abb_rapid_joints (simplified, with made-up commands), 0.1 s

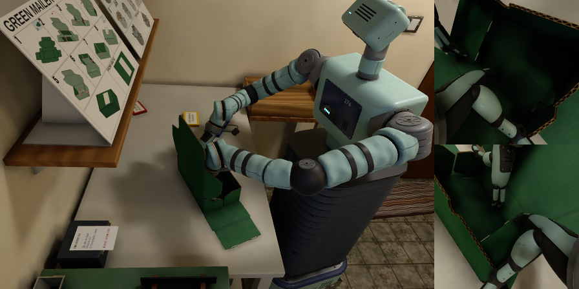R joints 38 38 -32 106 64 -92 52, 504 -150 55, -7 -3 -100, 92 39 -8, 81, tips 13 -30 90, 18 108 92, 4 108 93. L joints 83 23 -84 67 93 -70 -1, 554 18 33, 17 48 -86, -19 87 45, 81, tips 15 31 89, 18 -111 89, 4 -111 91. Torso joints 237. Base. Camera 776 648 824, -29 -72 -64, -95 31 8
T_ROB_R: MoveAbsJ [37.7,37.8,-31.9,106.2,63.9,-92.1,51.9], v10, fine, tool0;
T_ROB_R: g_MoveTo 80.6;
T_ROB_R: Set_thumb [12.9,-30.2,90.3];
T_ROB_R: Set_index [18.2,107.6,91.5];
T_ROB_R: Set_middle [4.2,108.2,92.6];
T_ROB_L: MoveAbsJ [83.3,22.6,-84.1,66.9,92.6,-70.5,-0.8], v10, fine, tool0;
T_ROB_L: g_MoveTo 80.6;
T_ROB_L: Set_thumb [15.3,31.4,88.5];
T_ROB_L: Set_index [17.9,-110.6,89.1];
T_ROB_L: Set_middle [3.6,-110.6,90.8];
Set_torso [237.3];
Set_base [0.0,0.0,0.0];

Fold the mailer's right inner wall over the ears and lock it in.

T_ROB_R: MoveAbsJ [35.7,41.5,-31.0,108.0,69.4,-88.0,41.4], v150, fine, tool0;
T_ROB_R: Set_thumb [12.9,-22.2,97.3];
T_ROB_R: Set_index [18.2,96.6,99.5];
T_ROB_R: Set_middle [3.8,97.4,100.3];
T_ROB_L: MoveAbsJ [83.3,20.3,-85.3,63.7,93.0,-72.0,-1.1], v150, fine, tool0;
T_ROB_L: Set_thumb [15.3,29.3,90.3];
T_ROB_L: Set_index [25.4,-113.7,86.9];
T_ROB_L: Set_middle [3.7,-110.3,91.0];
Set_torso [236.3];
Set_base [-0.1,0.0,0.0];
